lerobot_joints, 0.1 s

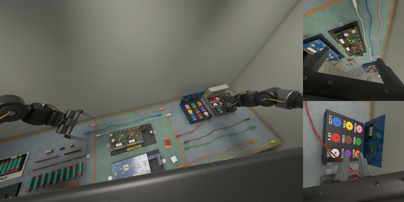R joints 73 76 -112 91 -17 15 -14, 497 -488 146, 45 45 -78, 70 37 61, 21. L joints 74 66 -94 114 -50 11 20, 420 290 204, 0 -57 -82, 90 -35 24, 110. Torso joints 878. Base. Head -9 53. Camera 124 -11 766, 60 -9 -80, -15 -99 0
{"right_j1.pos": 73.3, "right_j2.pos": 76.0, "right_j3.pos": -112.1, "right_j4.pos": 90.7, "right_j5.pos": -17.5, "right_j6.pos": 15.4, "right_j7.pos": -14.2, "right_grip.pos": 19, "left_j1.pos": 73.6, "left_j2.pos": 66.3, "left_j3.pos": -94.3, "left_j4.pos": 113.8, "left_j5.pos": -49.9, "left_j6.pos": 11.1, "left_j7.pos": 20.2, "left_grip.pos": 100, "t1.pos": 877.9, "forward.pos": 0.0, "left.pos": 0.0, "turn_left.pos": 0.0, "pan.pos": -8.5, "tilt.pos": 52.8}

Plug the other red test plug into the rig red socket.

{"right_j1.pos": 75.0, "right_j2.pos": 74.7, "right_j3.pos": -114.3, "right_j4.pos": 93.8, "right_j5.pos": -19.9, "right_j6.pos": 18.1, "right_j7.pos": -39.3, "right_grip.pos": 19, "left_j1.pos": 73.6, "left_j2.pos": 66.3, "left_j3.pos": -94.3, "left_j4.pos": 113.8, "left_j5.pos": -49.9, "left_j6.pos": 11.2, "left_j7.pos": 20.2, "left_grip.pos": 100, "t1.pos": 877.9, "forward.pos": 0.1, "left.pos": 0.0, "turn_left.pos": 0.0, "pan.pos": -8.5, "tilt.pos": 52.8}
